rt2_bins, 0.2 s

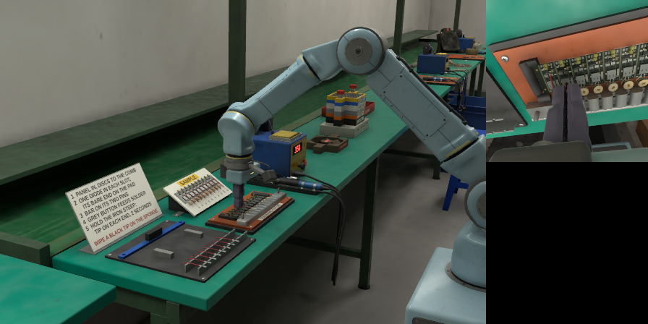R 627 49 41, 0 0 -100, 0 -100 0, 1. Base. Camera -7 1282 546, 43 -86 -28, -89 -45 1

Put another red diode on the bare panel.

0 128 128 128 128 127 128 255 128 128 128
